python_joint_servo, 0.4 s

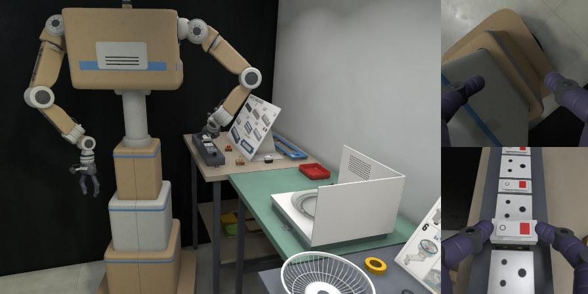R joints -3 56 -95 99 59 -14 136, 217 -316 941, 76 20 -62, 26 -97 0, 38, tips 0 -28 145, 0 26 146. L joints -29 18 -42 73 -2 -45 -77, -56 224 757, -18 -2 -98, 53 84 -11, 58, tips 0 38 146, 0 -37 147. Torso joints 755. Base. Camera -1364 -357 1454, 94 -2 -34, -1 -100 1
right.servo_j([-0.046, 0.976, -1.659, 1.733, 1.034, -0.246, 2.367])
right.gripper.move(0.038)
right.move_thumb(0.000, -0.028, 0.145)
right.move_index(0.000, 0.026, 0.146)
left.servo_j([-0.514, 0.320, -0.724, 1.270, -0.026, -0.794, -1.343])
left.gripper.move(0.058)
left.move_thumb(0.000, 0.038, 0.146)
left.move_index(0.000, -0.037, 0.147)
torso.move(0.755)
base.move(0.000, 0.000, 0.000)

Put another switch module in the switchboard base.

right.servo_j([-0.049, 0.942, -1.649, 1.664, 1.020, -0.227, 2.401])
right.gripper.move(0.023)
right.move_thumb(0.000, 0.010, 0.127)
right.move_index(0.000, -0.024, 0.115)
left.gripper.move(0.059)
left.move_index(0.000, -0.038, 0.147)
